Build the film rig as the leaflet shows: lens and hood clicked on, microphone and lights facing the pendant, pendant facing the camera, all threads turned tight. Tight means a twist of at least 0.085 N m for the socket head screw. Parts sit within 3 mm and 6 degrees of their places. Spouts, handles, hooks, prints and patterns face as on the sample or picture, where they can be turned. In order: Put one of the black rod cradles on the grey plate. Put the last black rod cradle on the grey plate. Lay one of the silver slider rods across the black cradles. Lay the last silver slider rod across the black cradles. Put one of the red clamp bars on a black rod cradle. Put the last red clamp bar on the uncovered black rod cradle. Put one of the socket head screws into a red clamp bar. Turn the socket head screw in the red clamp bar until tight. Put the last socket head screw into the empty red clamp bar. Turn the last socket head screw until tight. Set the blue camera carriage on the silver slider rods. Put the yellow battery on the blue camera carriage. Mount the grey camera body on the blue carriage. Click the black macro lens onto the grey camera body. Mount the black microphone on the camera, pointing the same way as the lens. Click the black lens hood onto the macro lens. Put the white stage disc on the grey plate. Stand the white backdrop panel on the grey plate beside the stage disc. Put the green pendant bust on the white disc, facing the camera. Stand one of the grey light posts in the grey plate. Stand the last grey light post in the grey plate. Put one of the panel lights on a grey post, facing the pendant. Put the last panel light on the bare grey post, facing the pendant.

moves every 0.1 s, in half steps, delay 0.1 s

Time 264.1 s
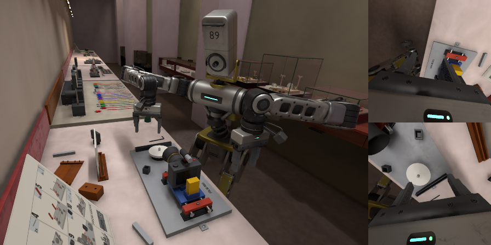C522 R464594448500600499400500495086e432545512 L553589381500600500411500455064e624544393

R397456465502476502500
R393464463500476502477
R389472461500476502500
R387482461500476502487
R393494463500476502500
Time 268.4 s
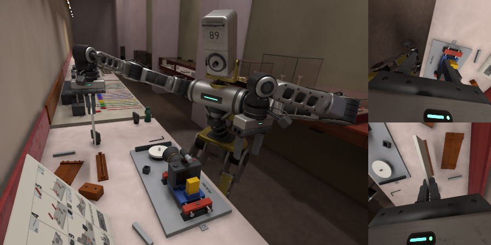C522 R415564432500600500409500460005e442534493 L553578381500600500411500455064e622541393

R500418500
R500444500
R500466500
R500484500
hold
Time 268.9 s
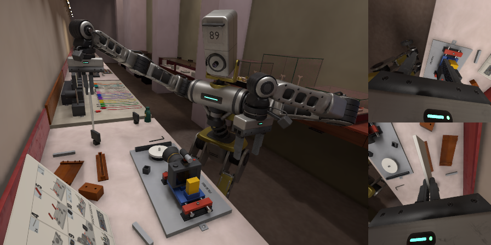C522 R415551432500600500409500459005e451527485 L553578381500600500411500455064e622541393

hold
hold
B500500496
B500500485
B500500470
R496500504 B500500455
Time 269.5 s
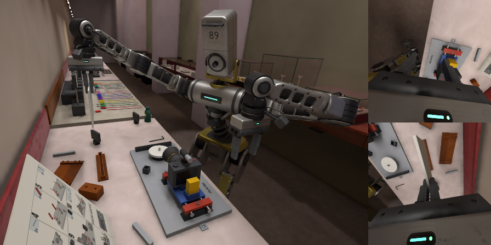C522 R413551435500600500407500462005e451527487 L550578381500600500410500457064e620541392

L498498502 B500500443
B500500434
R500500502 L498500500 B500500430
B500500431
B500500435
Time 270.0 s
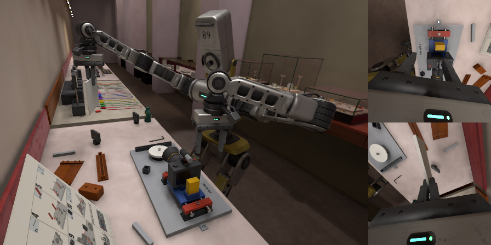C522 R400551474500600500401500487005e450527516 L519578386500600500402500482064e588541378

B500500443
R502498498 B500500454
B500500469
L502500500 B500500485
R502500496 L504500498
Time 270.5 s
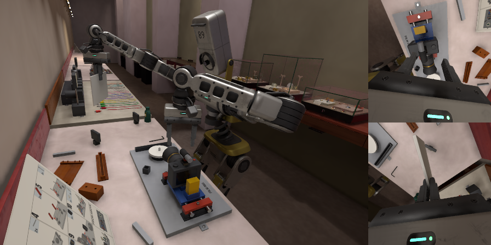C522 R398551498500600500400500502005e453527531 L502578393500600500400500497064e569541375

hold
hold
hold
R504490498500502500500
R512478494500506500500
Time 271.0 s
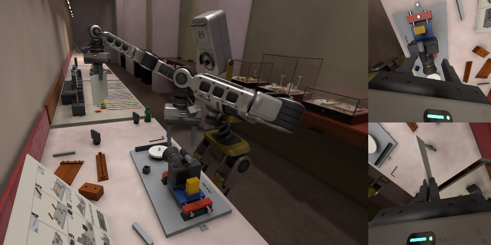C522 R398550497500600500400500502005e454527530 L502578393500600500400500496064e570541375

R534472487500514500500e511472524
R559474482500524500500e508466556
R579486476500534500500e510466568
R591500471500540500500e516466564
R601514467500544500500e516472554
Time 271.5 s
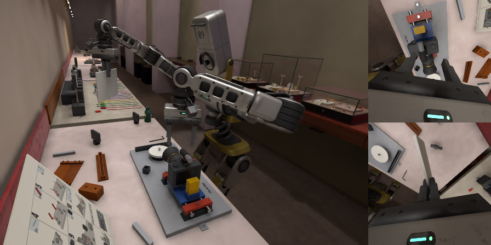C522 R415546491499600500404499526005e457519542 L502578393500600500400500496064e570541375

R609524463498548498500e513480542
R613532461498550498500e511484530
R613540459500550500500e511484518
R609550461500548500500e512484506
R605560463500546500500e512486498
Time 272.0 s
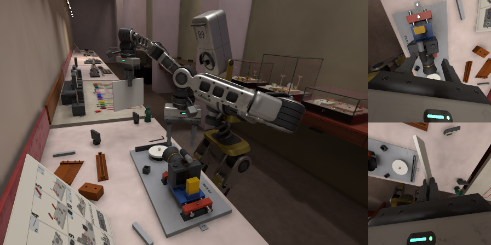C522 R444556481499600500425499566005e460514550 L502578392500600500400500496064e570541375

R599570465500542498500e504496488
R591580467498538500500e499502480
R579590470498534500500e497504474
R563600478500528500500e495506470
R542596485500520498500
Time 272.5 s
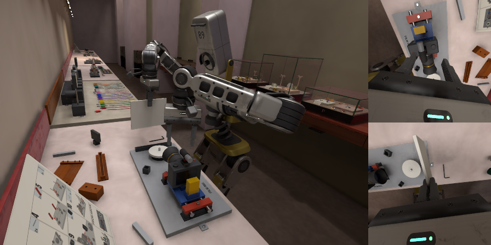C522 R467579473499600500451499587005e460514544 L502578392500600500400500496064e570541375

R524582491500510498500
R510562496498504500500
R504542498
R502524500500500500500
R500510500
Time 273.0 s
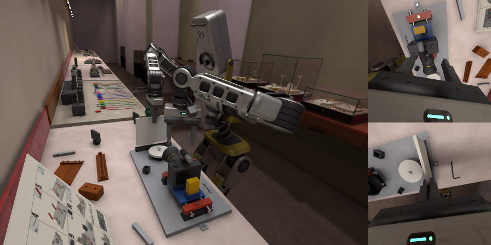C522 R470594472500600500456500590005e458518540 L502578393500600500400500496064e570541375

hold
hold
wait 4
R500504500
R498508500
R498512500
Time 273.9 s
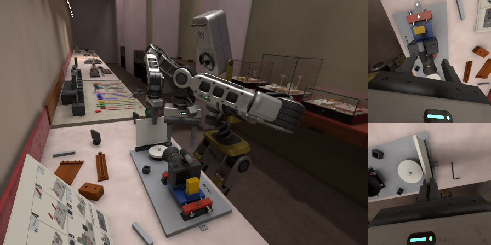C522 R470595472500600500455500590005e457518539 L502578392500600500400500496064e570541375

R500512500
R502510500
R500510500
R500510500
R500512500498502500500
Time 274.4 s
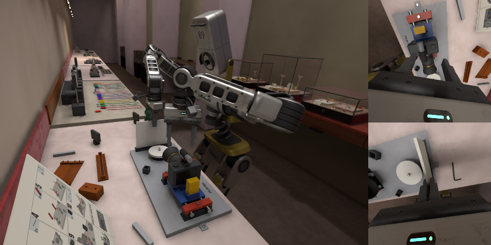C522 R470598472500600500455500590005e457519538 L502578392500600500400500496064e570541375

R500512500
R500512500
R500512500
R502510500
R502508500
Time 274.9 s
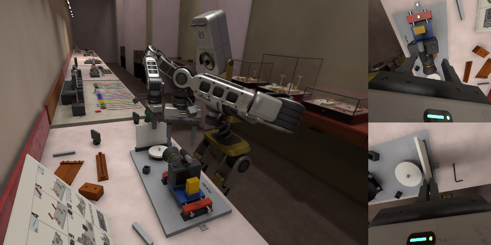C522 R470601472500600499456500590005e456520538 L502578392500600500400500496064e570541375

R500504500
hold
hold
R500500500500500500517
R500498500
R500490500
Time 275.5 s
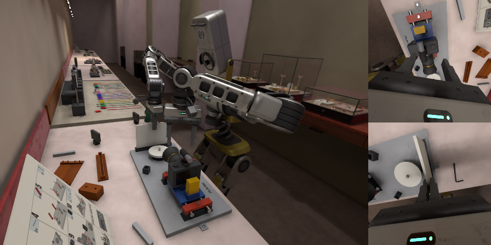C522 R470602472500600500456500590022e456521538 L502578392500600500400500496064e570541375

R500478500
R500458500
R500444502
R498446510500502500500e515476524
R493454524
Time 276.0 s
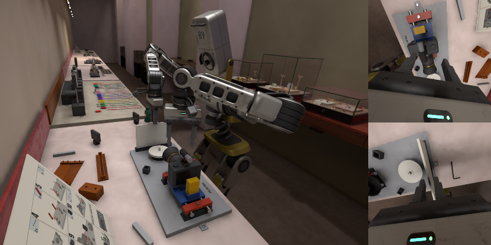C522 R470591473500600499457501590022e458516542 L502578392500600500400500496064e570541375

R487462552500506500500
R480468577500508500500
R475476597500510500500
R473482607502510500507
R471488613502510500500
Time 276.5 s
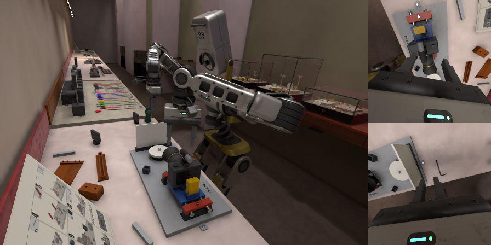C522 R464583494500600499463501593028e461517566 L502578392500600500400500496064e570541375

R471494615502512500505e527538617
R471498615502512500500e533548613
R471502615502512500505e537564607
R471506615502512500500e535588601
R471508615502512500505e537602589
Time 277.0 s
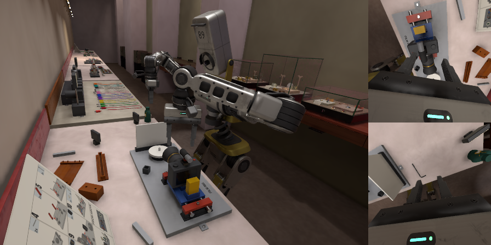C522 R457582525500600499473501596038e469534596 L502578392500600500400500496064e570541375

R469512615502512500500e544604575
R469516615502510500505e552600564
R471520615502510500500
R471526613502512500500
R471536605502512500500e553578528
